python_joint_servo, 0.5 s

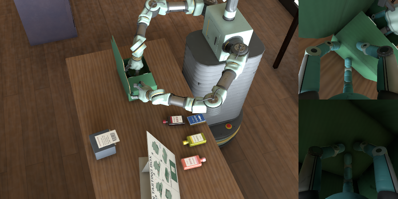R joints 98 11 -112 77 -108 80 -49, 588 -30 15, 15 1 -99, 4 -100 0, 19, tips 0 -17 143, 19 10 146, -13 7 142. L joints 82 48 -89 85 -70 49 -94, 616 154 85, 30 -74 -60, -29 -67 69, 41, tips 0 29 146, 24 -15 146, -25 -15 146. Torso joints 247. Base. Camera 905 1322 1586, -18 -58 -80, -96 29 1
right.servo_j([1.707, 0.190, -1.955, 1.350, -1.889, 1.395, -0.859])
right.gripper.move(0.019)
right.move_thumb(0.000, -0.017, 0.143)
right.move_index(0.019, 0.010, 0.146)
right.move_middle(-0.013, 0.007, 0.142)
left.servo_j([1.434, 0.845, -1.552, 1.486, -1.223, 0.859, -1.635])
left.gripper.move(0.041)
left.move_thumb(0.000, 0.029, 0.146)
left.move_index(0.024, -0.015, 0.146)
left.move_middle(-0.025, -0.015, 0.146)
torso.move(0.247)
base.move(0.000, 0.000, 0.000)

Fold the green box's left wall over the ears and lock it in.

right.servo_j([1.697, 0.185, -1.963, 1.343, -1.890, 1.392, -0.859])
right.gripper.move(0.030)
right.move_thumb(0.000, -0.024, 0.146)
right.move_index(0.019, 0.011, 0.146)
right.move_middle(-0.021, 0.012, 0.146)
left.servo_j([1.723, 0.745, -1.907, 1.680, -1.783, 0.793, -0.895])
left.gripper.move(0.045)
left.move_thumb(0.000, 0.031, 0.146)
left.move_index(0.026, -0.015, 0.147)
left.move_middle(-0.026, -0.015, 0.146)
torso.move(0.245)
